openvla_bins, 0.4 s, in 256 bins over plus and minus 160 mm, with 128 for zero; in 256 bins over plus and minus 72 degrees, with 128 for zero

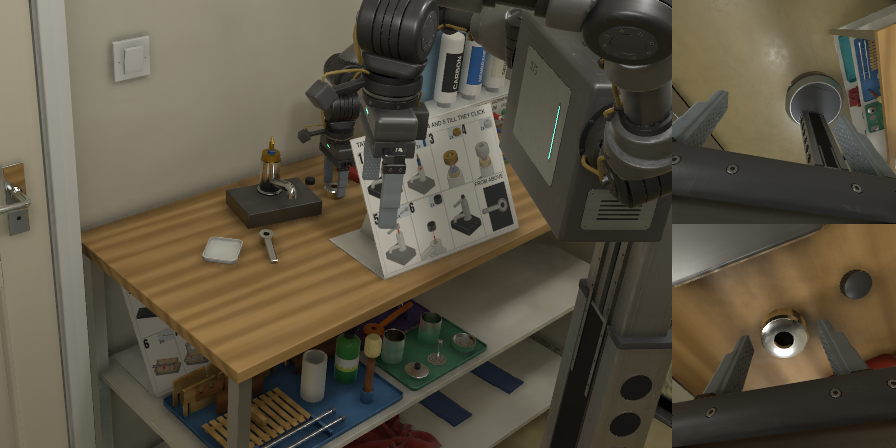R -4 -95 2266, -8 87 49, -40 -48 78, 68. L 52 -37 1119, -8 86 50, -12 -50 86, 110. Base. Camera 1890, 8 -87 -50

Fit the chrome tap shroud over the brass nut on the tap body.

128 133 131 128 128 128 157 128 128 128 128 128 128 255 128 128 128
